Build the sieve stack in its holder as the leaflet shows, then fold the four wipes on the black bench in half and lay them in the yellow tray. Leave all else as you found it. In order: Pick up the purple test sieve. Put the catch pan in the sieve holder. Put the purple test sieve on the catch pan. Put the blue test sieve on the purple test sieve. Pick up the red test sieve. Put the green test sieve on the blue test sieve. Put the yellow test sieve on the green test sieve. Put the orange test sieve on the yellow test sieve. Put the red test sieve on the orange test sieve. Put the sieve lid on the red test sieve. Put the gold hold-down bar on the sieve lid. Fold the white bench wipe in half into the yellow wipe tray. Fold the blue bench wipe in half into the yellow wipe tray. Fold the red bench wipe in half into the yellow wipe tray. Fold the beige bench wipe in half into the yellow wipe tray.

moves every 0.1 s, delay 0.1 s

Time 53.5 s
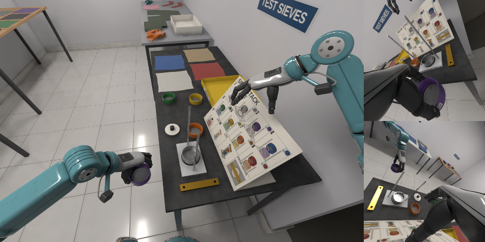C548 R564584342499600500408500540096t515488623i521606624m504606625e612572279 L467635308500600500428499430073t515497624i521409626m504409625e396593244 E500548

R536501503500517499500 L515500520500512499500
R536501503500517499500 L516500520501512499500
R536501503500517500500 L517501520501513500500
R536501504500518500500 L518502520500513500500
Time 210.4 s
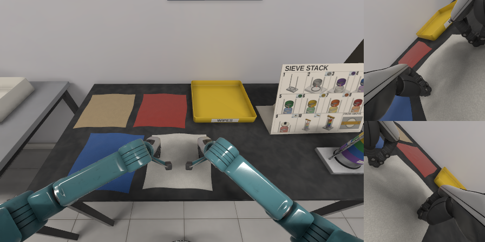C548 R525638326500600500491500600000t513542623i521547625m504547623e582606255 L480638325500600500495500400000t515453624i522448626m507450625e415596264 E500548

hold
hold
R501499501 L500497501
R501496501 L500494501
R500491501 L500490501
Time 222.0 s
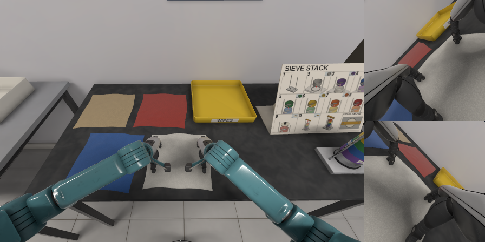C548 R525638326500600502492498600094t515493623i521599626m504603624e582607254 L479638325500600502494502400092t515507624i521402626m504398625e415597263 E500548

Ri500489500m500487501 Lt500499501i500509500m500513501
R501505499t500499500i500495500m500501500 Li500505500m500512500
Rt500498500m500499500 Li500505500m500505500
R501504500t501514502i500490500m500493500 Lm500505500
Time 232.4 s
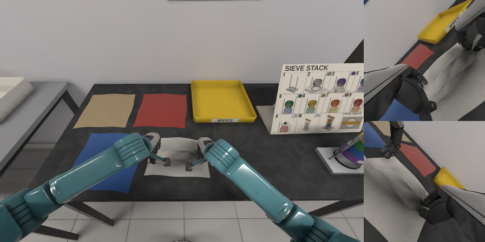C548 R525638325500600500493500600000t517549620i521563624m504563624e582607254 L479631325500600500494500400048t515485625i521422625m504422625e415596265 E500548

L502501495
L501502495
L501505497
L500507499
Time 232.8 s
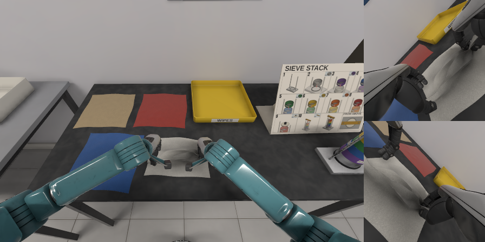C548 R525638325500600500493500600000t517549620i521563624m504563624e582607254 L480631323500600500494500400048t515485625i521422625m504422625e415596264 E500548

L500509500
L500511499
L500510499
L500508500
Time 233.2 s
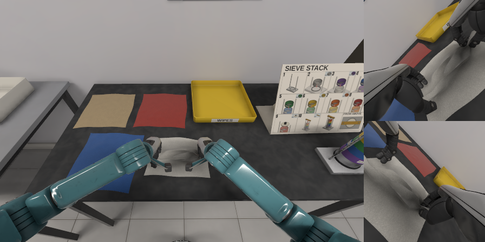C548 R525638325500600500493500600000t517549620i521562624m504563624e582607254 L480635322500600500494500400048t515485625i521422625m504422625e415597262 E500548

L500506500
L500504500
hold
L500502500t500500499
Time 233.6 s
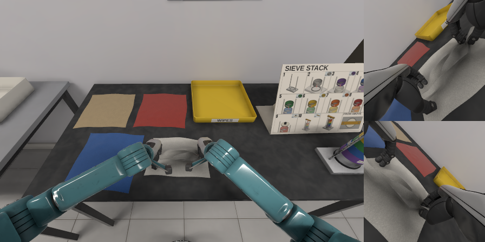C548 R525638325500600500492500600000t517549620i521563624m504563624e582607254 L480638322500600500494500400048t515485625i521422625m504422625e415598262 E500548

Lm501499500
hold
Lt500502500i500497500m501496500
L500502499t500508500i500490500m501489500
L500502498t500514500i500482499m500482499
L500502498t500517500i500475498m500476499
L499502498t501515501i500472496m500472498
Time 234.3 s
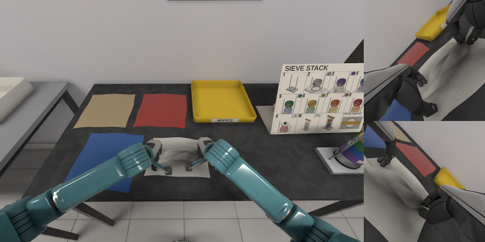C548 R525638325500600500492500600000t517549620i521563625m504563624e582607254 L480638322500600500494500400062t515492624i521415625m505413625e415598261 E500548

L499502497t501517498i500485498m500473497
L499502497t501514497i500497500m500480497
L500501497t500512496i500504502m500501501
L500500497t500508497m500511503
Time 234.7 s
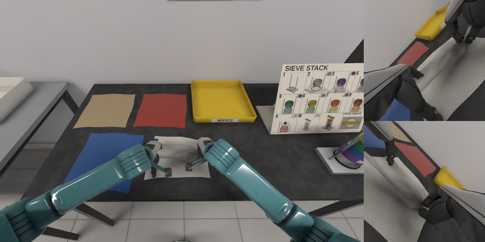C548 R525638325500600500492500600000t517549620i521563624m504563624e582607254 L480638321500600500494500400096t515511623i521390623m505381622e415598260 E500548

L500500497t500501500i500502501m500512503
L500501497501500499500t500496501m500508501
L500501497t500495502m499507501
L500501497
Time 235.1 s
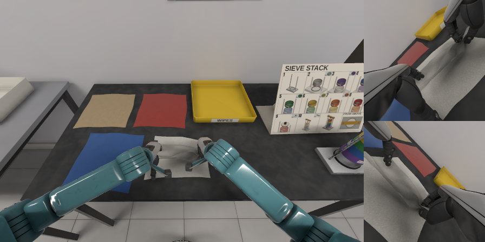C548 R525638325500600500492500600000t517549620i521562624m504563624e582607254 L480638320500600501494501400096t515516622i521394624m505390624e414598259 E500548

L500501497m500506502
L500501497
L500501497
L500502497500500500500m500506501
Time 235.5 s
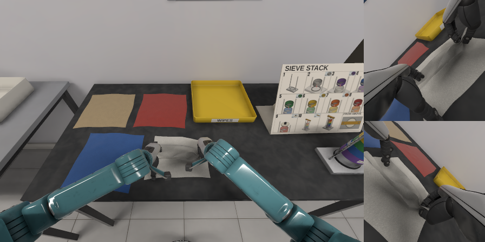C548 R525638325500600500492500600000t517549620i521563624m504563624e582607254 L480638318501600501494501400096t515512623i521395624m504392625e414599259 E500548

L500502496
L500502496
L500502496
L500502497500500500500e498499501
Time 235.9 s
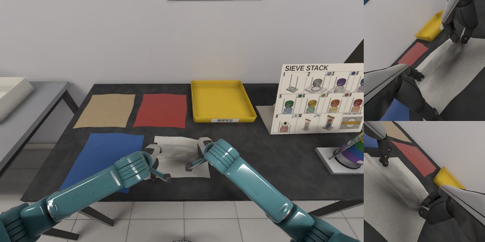C548 R525638325500600500492500600000t517549620i521563624m504563624e582607254 L480638317501600502494502400096t515512623i521395624m504393625e413599258 E500548

L500502498
Lm500505501
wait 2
L500500499
L500497499
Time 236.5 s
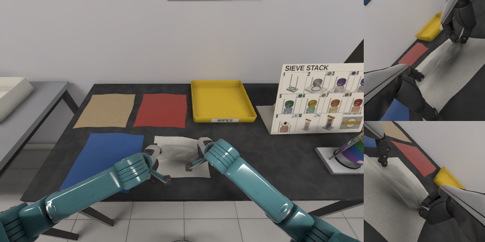C548 R525638325500600500492500600000t517549620i521563624m504563624e582607254 L480638317501600503494503400096t515512623i521395624m504394625e413598258 E500548

L500495500499500500500
L500494502499500500500m500499500
Lm500496499
hold
